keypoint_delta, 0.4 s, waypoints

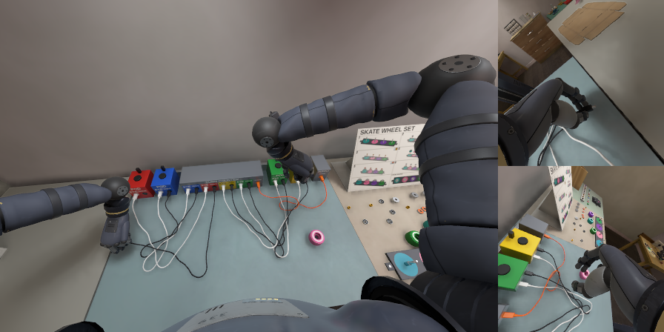R 151 448 334, 1 100 5, 99 0 -11, 25, tips 15 27 125, 24 67 125, 6 67 125, -10 41 66, -22 40 59. L -456 635 179, -11 99 1, 3 -1 100, 7, tips 15 -35 124, 24 -56 125, 7 -57 125, -10 -42 56, -22 -42 51. Base. Head -7 50. Camera 680, 0 77 64, 100 0 0

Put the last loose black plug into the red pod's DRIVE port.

R500500500495500501504500500t500500500i500501500r500500500l500500500 L502472505503501501495501515t501488496i499507497m499506497r500500500l500500500 B500500500
